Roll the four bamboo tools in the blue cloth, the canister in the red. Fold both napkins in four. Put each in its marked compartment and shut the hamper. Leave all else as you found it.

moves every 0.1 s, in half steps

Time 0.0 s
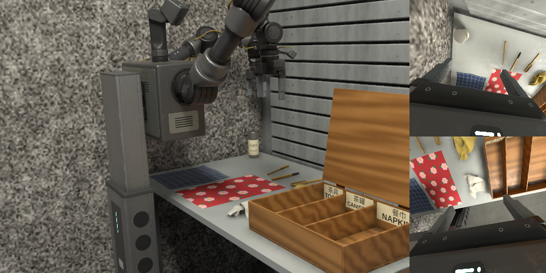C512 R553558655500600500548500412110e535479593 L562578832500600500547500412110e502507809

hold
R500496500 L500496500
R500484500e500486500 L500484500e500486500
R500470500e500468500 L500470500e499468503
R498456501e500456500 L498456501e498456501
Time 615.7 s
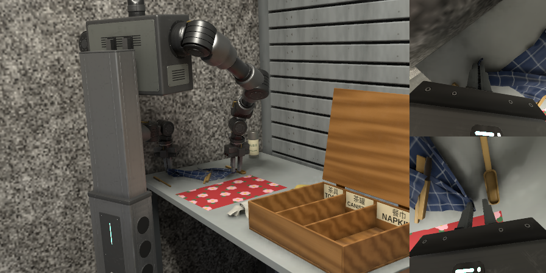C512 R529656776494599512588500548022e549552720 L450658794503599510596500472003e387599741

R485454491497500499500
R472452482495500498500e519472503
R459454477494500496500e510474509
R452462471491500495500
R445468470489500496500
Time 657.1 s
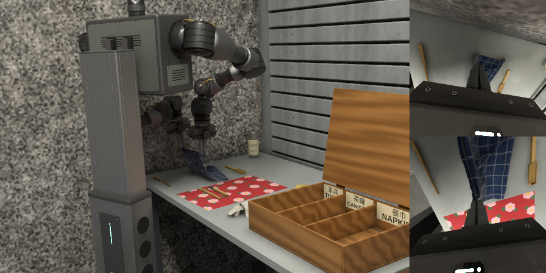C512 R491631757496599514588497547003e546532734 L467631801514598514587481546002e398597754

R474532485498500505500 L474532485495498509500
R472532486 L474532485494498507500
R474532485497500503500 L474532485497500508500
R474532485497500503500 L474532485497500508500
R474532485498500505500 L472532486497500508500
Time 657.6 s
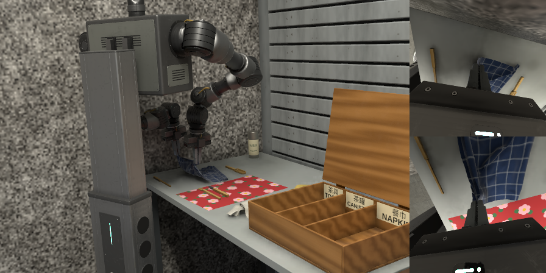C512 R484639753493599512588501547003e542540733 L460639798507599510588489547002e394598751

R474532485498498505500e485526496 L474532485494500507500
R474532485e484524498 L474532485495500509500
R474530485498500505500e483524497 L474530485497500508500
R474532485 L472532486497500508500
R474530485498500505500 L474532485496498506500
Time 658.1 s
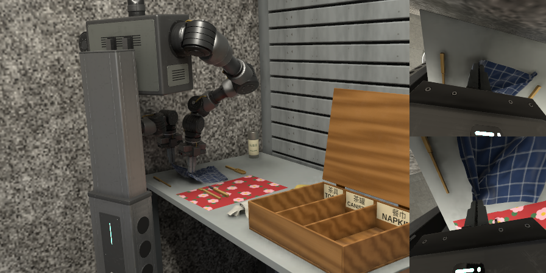C512 R477648750489599510588505548003e538547731 L453648794501600506588496547002e390598748

R474532485 L474532485495498509500
R474530485497498503500 L474530485495500509500
R474530485497498503500 L472530486495500509500
R474528485500500504500 L471530484493500510500
R474526485500500504500 L474528485494500511500
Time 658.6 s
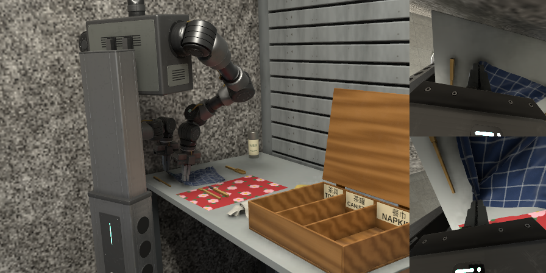C512 R470656746486599508587509548003e533555729 L446656790493600501588506548002e388599746

R477522488499500503500 L479522487495500509500
R484518489 L483516492496500506500
R489512494499500503500 L489512494498500505500
L494506496
R497502499
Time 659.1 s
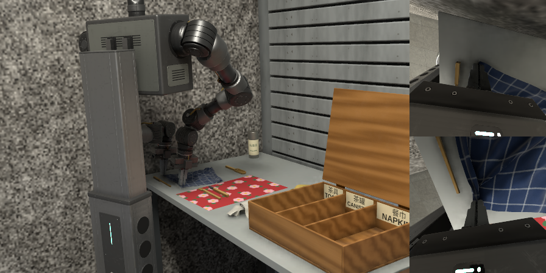C512 R467659744484598507587511549003e531559728 L443659788488599499587511547002e387599746

hold
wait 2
R509488505501500497500 L506488504501500497500
R515476509 L514472507504500494500
R522464514502500495500e514468516 L521456513505500491500
R529456516503502492500e515462519 L524446515506500489500
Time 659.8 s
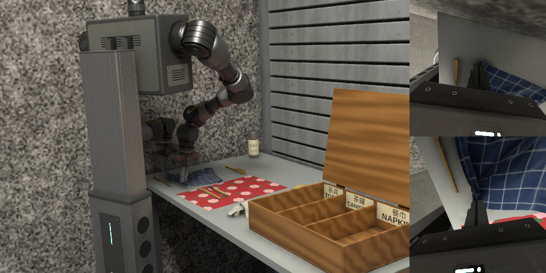C512 R470655746486599508587508549003e533555729 L446654790492600502588506548002e386598747

R530452519503502492500e517460519 L525442517506500489500
R532452518502502495500e518460516 L527442516506500489500
R532452518502500495500 L529442516506502489500
R533452520504500494500 L531442517506502489500
R533452520503500492500 L532444518508500488500
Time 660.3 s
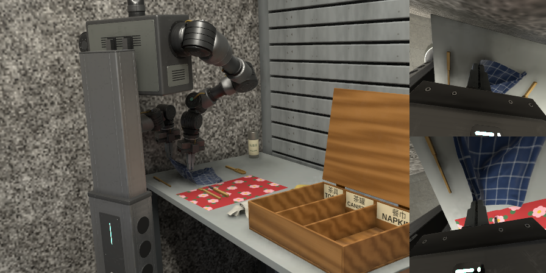C512 R478642751492599512588502548003e538544733 L453638794503600507588494547002e387598751

R533454520503502492500 L532446518507500486500
R536454521504502494500 L534444518507500486500
R538456520502502495500 L537444519507502486500e525498506
R538458520502500495500 L537446519507502486500
R537456523502500495500 L538444520507500486500
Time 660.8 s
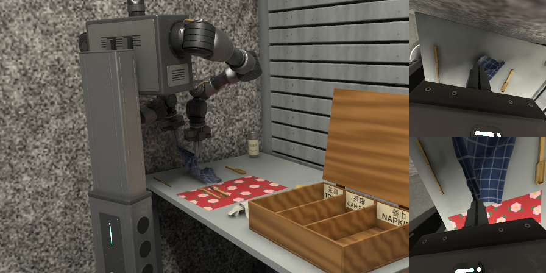C512 R487630756497599514588496547003e543534735 L462624799515598513587481546002e393597754

R538456522504500494500 L537444519509500485500
R538456520504502494500e515454504 L535446519509500485500
R538456522502502495500e517450503 L535446519507502486500
R537458523502500495500 L538446520507502486500
R538458522502500495500 L539446520507500486500
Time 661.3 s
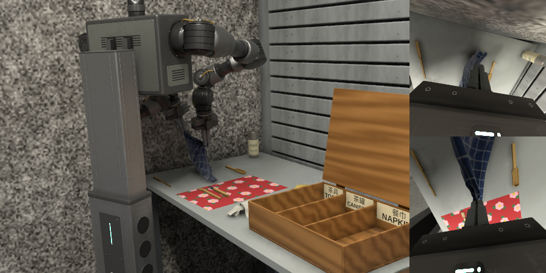C512 R496620762502599517588491546003e548522736 L470611804526595519584468543002e400596758

R540460521504502494500 L540448521508500488500
R541460523504502494500 L541450523508500488500
R540462526502500495500 L544452524506500489500
R543464527502500495500 L546456524506500489500
R544466526504502494500 L546458524507502490500
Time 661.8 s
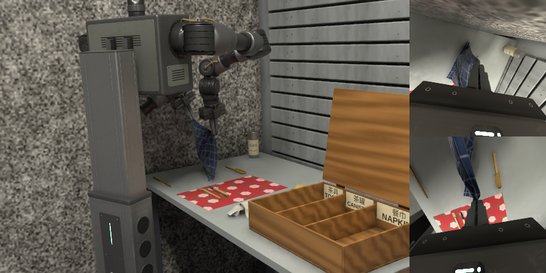C512 R508609768507598519588485545003e552513734 L482597810537590525580456541002e410593763

R544466526504502494500 L548458525507502490500
R544468526502502495500 L548458525505500491500
R544468526502500495500 L549458526505500491500
R544468526502500495500e514468492 L549460526505500491500
R547468527504500494500e511464491 L549460526504500489500
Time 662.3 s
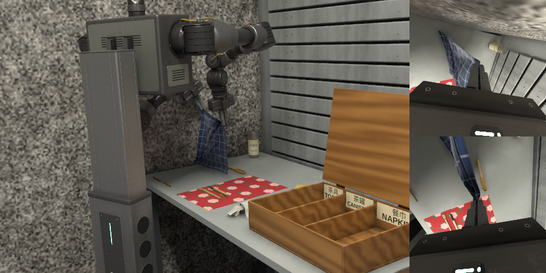C512 R519600775512597522587479544003e556506731 L495587817544585529576448538002e422588768

R547470527 L548464525505500491500
R541476523503502497500 L546470524504500494500
R536480521 L540478521504502494500
R530490517 L532488518
R521496513 L523494512
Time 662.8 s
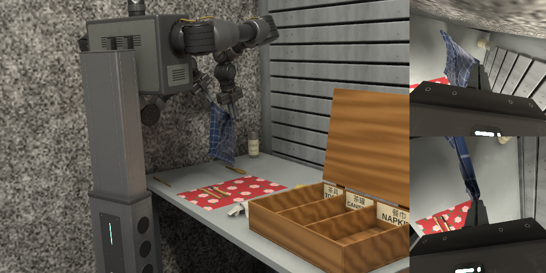C512 R530595781515596523587476543003e559501729 L506580823549582531574443536002e432583770

R511500506 L511498506
hold
hold
hold
hold
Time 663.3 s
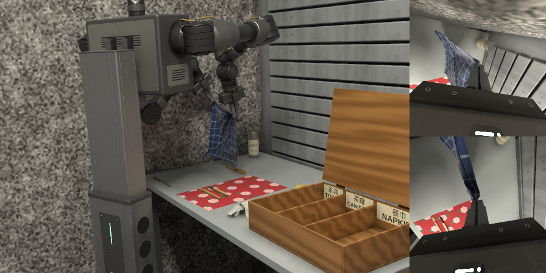C512 R531595782515596523587476543003e559501728 L508580824549582531573443536002e433582770

hold
hold
hold
hold
hold
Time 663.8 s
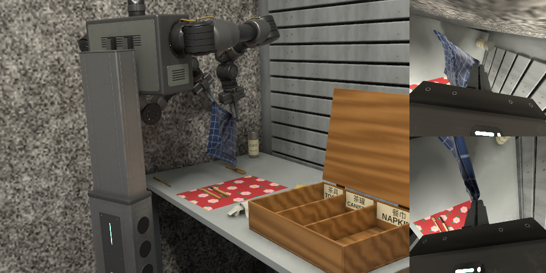C512 R531595782515596523587476543003e559501728 L508580824549582531574443536002e433582770

hold
hold
hold
hold
hold
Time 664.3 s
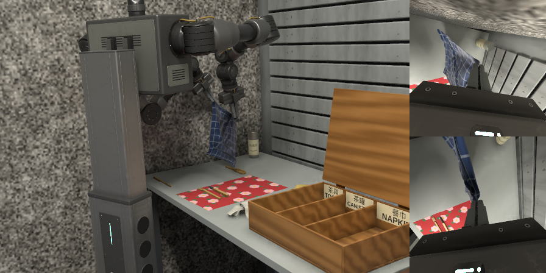C512 R531595782515596523587476543003e559501728 L508580824549582531574443536002e433582770

hold
hold
hold
hold
hold
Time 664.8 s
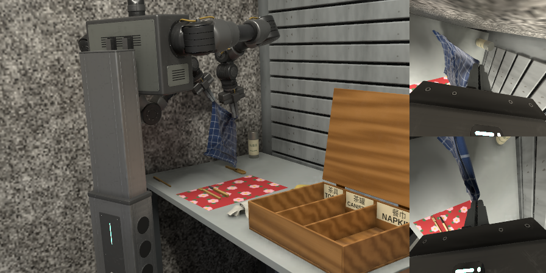C512 R531595782515596523587476543003e559501728 L508580824549582531574443536002e433582770

hold
hold
hold
hold
hold
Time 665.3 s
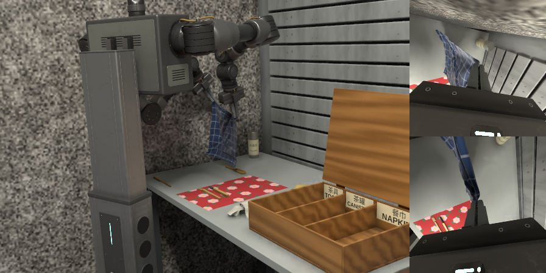C512 R531595782515596523587476543003e559501728 L508580824549582531574443536002e433582770

hold
hold
hold
B498500500
B487500500
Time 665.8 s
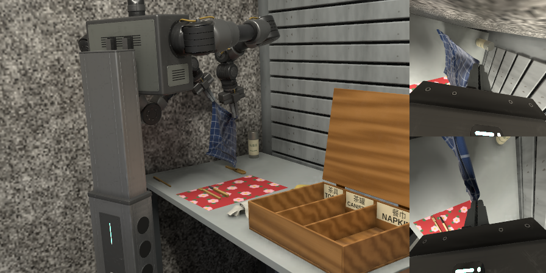C512 R531595782515596523587476543003e559501728 L508580824549582531574443536002e433582770

B472500500
R494494492 B460500501
B457500502
B464500502
B480500502
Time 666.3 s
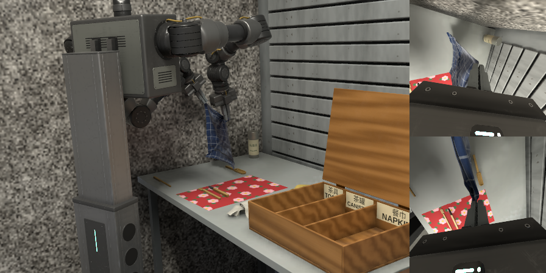C512 R519593765515596524587476542003e548501713 L496578807549581531573442535002e422582755

hold
hold
hold
hold
hold
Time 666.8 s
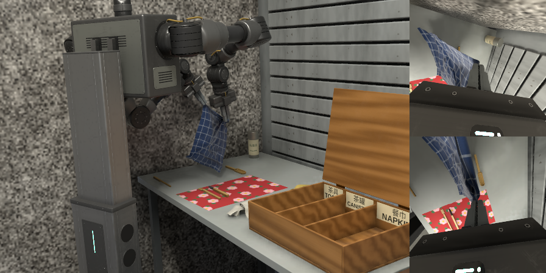C512 R520596768514596523587477543003e547501712 L497581809548582530574443536002e421582754

hold
hold
hold
hold
hold
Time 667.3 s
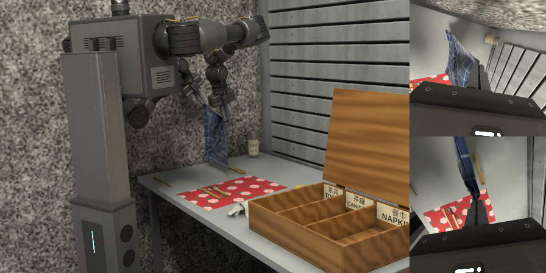C512 R520595766515596523587476543003e547501712 L496580808549582531574443536002e421582754

hold
hold
hold
hold
hold
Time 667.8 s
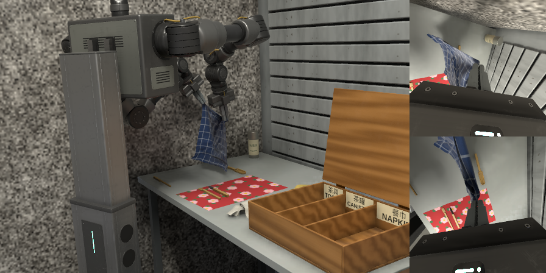C512 R519594766515596523587476543003e547501712 L496580807549582531574442536002e421582754

hold
hold
hold
hold
hold
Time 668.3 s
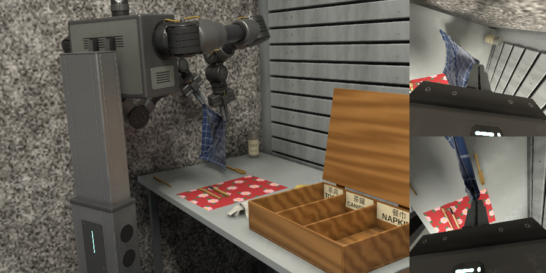C512 R519594766515596523587476543003e547501712 L496580807549582531574442536002e421582754

hold
hold
hold
hold
hold
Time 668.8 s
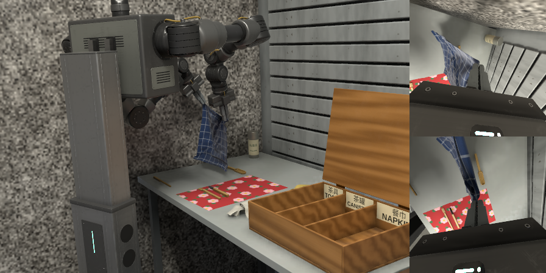C512 R519595766515596523587476543003e547501712 L496580807549582531574443536002e421582754

hold
hold
hold
hold
hold
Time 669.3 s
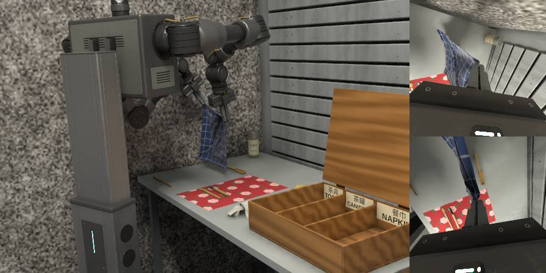C512 R519595766515596523587476543003e547501712 L496580807549582531574443536002e421582754

hold
hold
hold
hold
hold
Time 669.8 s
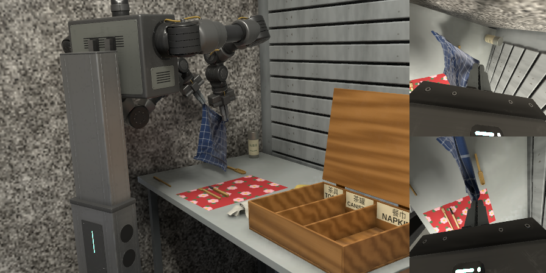C512 R519595766515596523587476543003e547501712 L496580807549582531574443536002e421582754

hold
hold
hold
hold
hold
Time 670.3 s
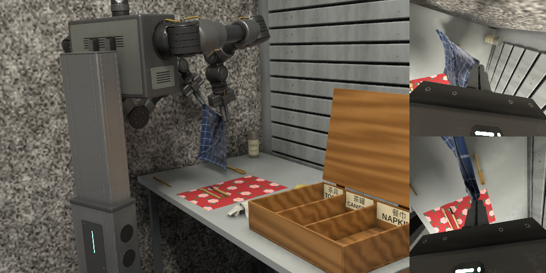C512 R519595766515596523587476543003e547501712 L496580807549582531574443536002e421582754

hold
hold
hold
hold
hold
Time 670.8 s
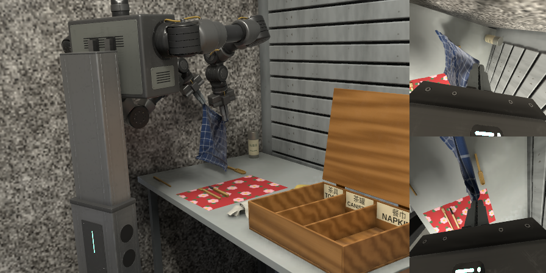C512 R519595766515596523587476543003e547501712 L496580807549582531574443536002e421582754

hold
hold
hold
R497500499 L497500499
R490498498 L488500499
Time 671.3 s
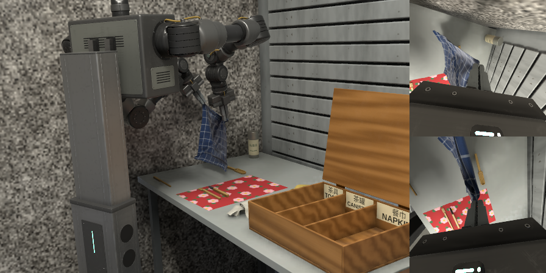C512 R519595766515596523587476543003e547501712 L496580807549582531574443536002e421582754

R478496495 L479502496
R466492493501500497500 L465504496501500497500
R457492491 L456506494
R454492490 L451506493501500497500
R451492489 L453506493501500497500
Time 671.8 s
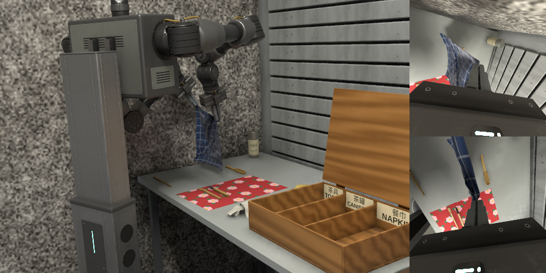C512 R509593764516596524587475543003e543500715 L486581806551580531572441535002e415586751

R456492489501500497500 L454506494501500497500
R456492489e464478527 L456506494
R456492489e458468528 L455506492501500497500
R453492488e460472524 L454506490503500497500
R451496484502502499500e460490524 L452506486
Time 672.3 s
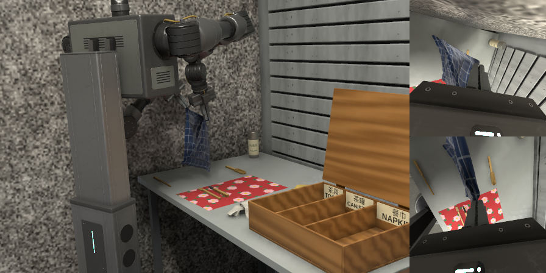C512 R497591761517595525587474542003e534495722 L474582804553578533571438534002e408591744

R455498483e458482523 L454504485
R456500480500500500500e453476523 L457504482502500499500
R458500479 L457504482501500497500
R457502478 L458504479
R457504478 L459506477
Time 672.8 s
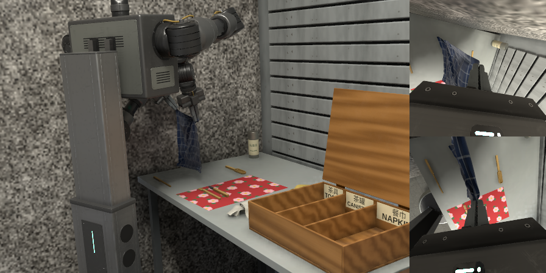C512 R486591755517595525587473542003e524492727 L462584799554578533570437534002e401595738

R457502478 L457504478502500499500
R457502478 L458504479
R461502480 L463504481
R466502482 L469504483499500498500
R475502487 L476502486
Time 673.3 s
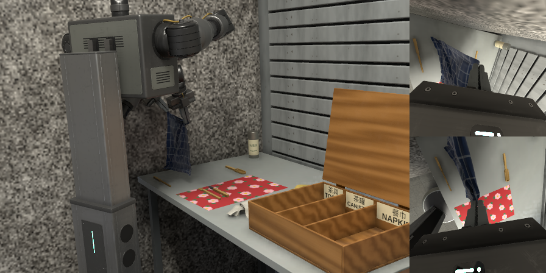C512 R476592750517595525587473542003e515493731 L453585794555576533569436533002e395597731

R484502489 L483502490
R491502495
R497500499
hold
hold
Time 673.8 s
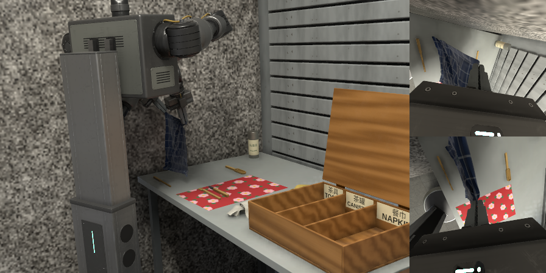C512 R475592749517595525587473542003e513494732 L451585793555577533569436533002e394597730

L500500500502500499500
hold
L499500498
hold
hold
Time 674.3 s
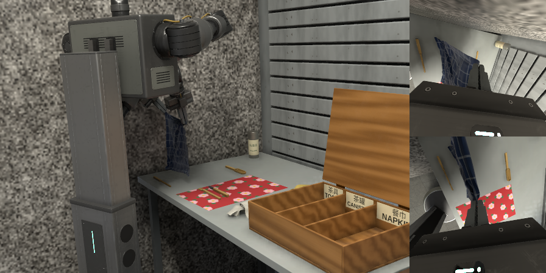C512 R475592749517595525587473542003e513494732 L451585793555576534569435533002e393598729

hold
hold
hold
hold
hold
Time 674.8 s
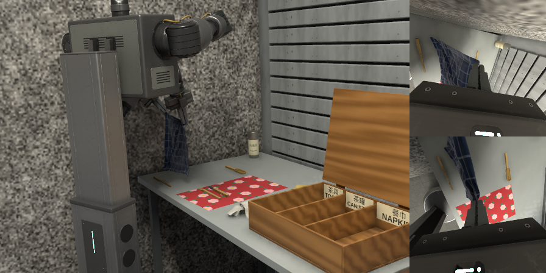C512 R475592749517595525587473542003e513494732 L451585793555576534569435533002e393598729

hold
hold
hold
hold
hold
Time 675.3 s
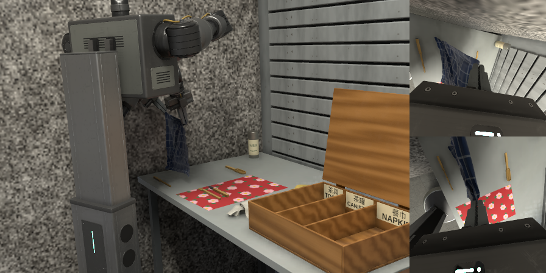C512 R475592749517595525587473542003e513494732 L451585793555576534569435533002e393598729

hold
hold
hold
hold
hold
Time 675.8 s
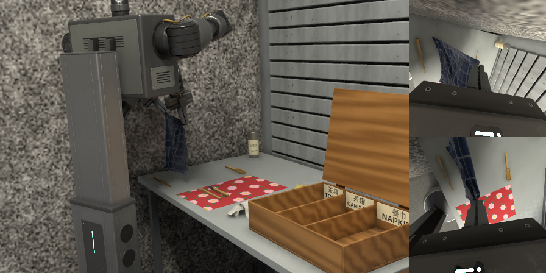C512 R475592749517595525587473542003e513494732 L451585793555576534569435533002e393598729

hold
hold
hold
hold
hold
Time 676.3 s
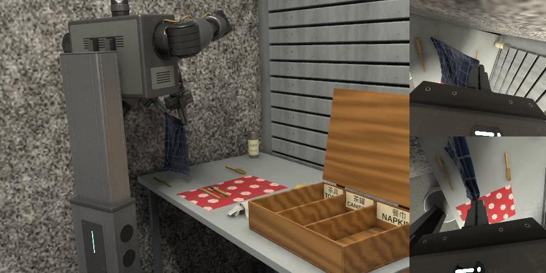C512 R475592749517595525587473542003e513494732 L451585793555576534569435533002e393598729

hold
hold
hold
hold
hold
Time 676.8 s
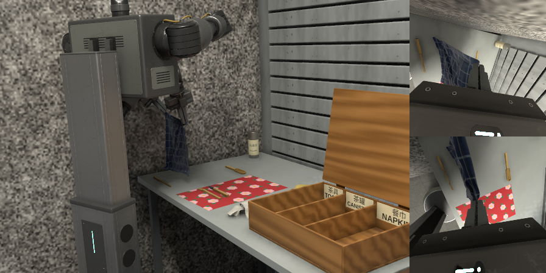C512 R475592749517595525587473542003e513494732 L451585793555576534569435533002e393598729

hold
hold
hold
hold
R499508498 L499508498499500503500
R497518497 L497518499
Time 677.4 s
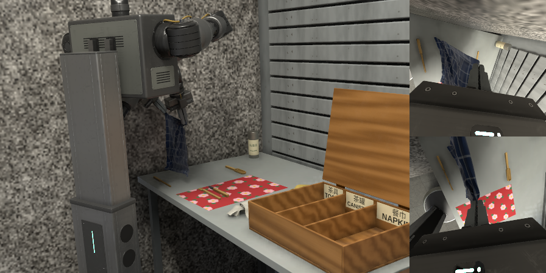C512 R474593749517595525587473542003e513494732 L451586793554577534570436533002e393598729

R495528498 L497528497497500503500
R496532500499500503500e499524503 L497534497497500503500
R497536499e501528502 L497540499498500505500
R502536499499500503500e503528501 L500540500497498508500
R504538500499500503500 L505538502497498508500
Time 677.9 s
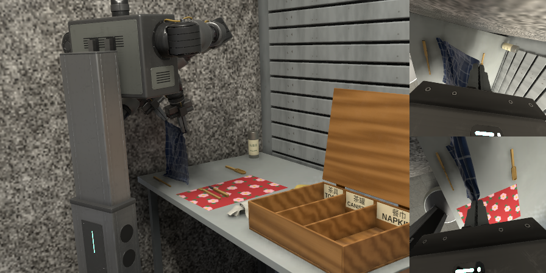C512 R474602749516596524587475542003e512501732 L450595793550580532572441535002e391598725

R509534505499498503500 L510536507496500506500
R511534506 L517534508496500506500
R517532508499500503500 L519532509497500508500
R519530509 L520530511499500507500
R522526510499500503500 L523528512498500505500
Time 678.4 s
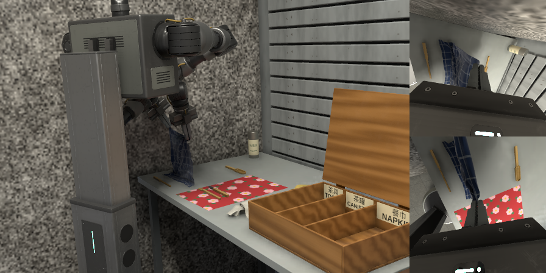C512 R478610751514596523587477543003e517508731 L455604795545584529576446537002e392598726

R522526510499500503500 L522526510496500506500
R523526512499498503500 L523526512496500506500
R521526513499498503500 L523526512496498506500
R521526513499500503500 L525526511496498506500
R523526512497500503500 L523528512496500506500
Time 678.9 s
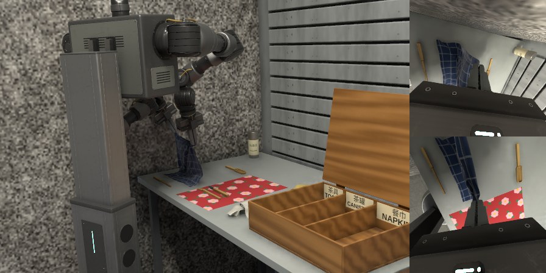C512 R483617754512597522588480544003e523513728 L460610798540587527578452539002e395597731

R523526512498500505500 L524526514498500505500
R523526512 L525526511498500505500
R523524512499500503500e516510491 L525524511496500506500
R523524512499500503500e512508492 L523524512496500506500
R523526512499500503500 L522526514496500506500
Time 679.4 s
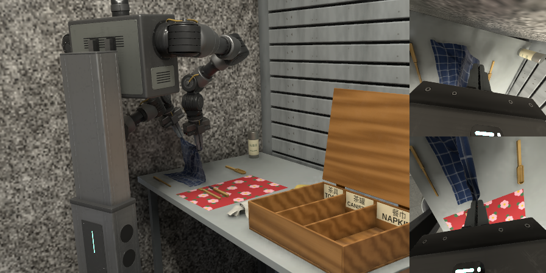C512 R489624757508598520588484544003e527517725 L467618802535590524581458541002e400595735

R523526512499500503500 L524526514496500506500
R523524512500498504500 L525524511496500506500
R525524511500498504500 L525524511499500507500
R523526512497500503500e515528485 L525526511499500507500
R521526513497500503500e514534483 L524526514496500506500
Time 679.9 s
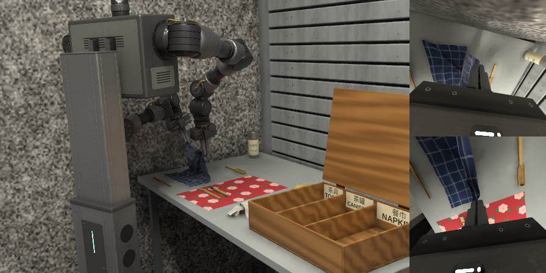C512 R495631761505598518588487545003e531523722 L474625805530593522583464542002e406593739

R521524513e514530483 L523524512496498506500
R522522510499500503500e509520490 L520522511498498505500
R517520508 L517520510498500505500
R514514507501500502500 L514514507
R509510505 L511508504499500503500
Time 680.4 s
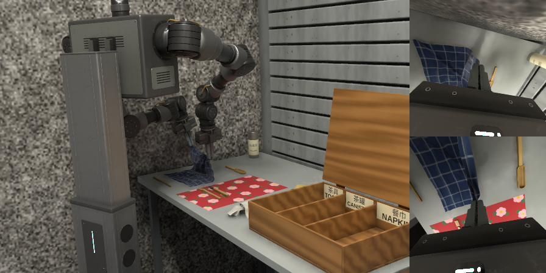C512 R500636763503598518588489545003e533528719 L478630807526595519585468543002e412590742

L505504502
hold
R500500500
R500500500498500501500
hold
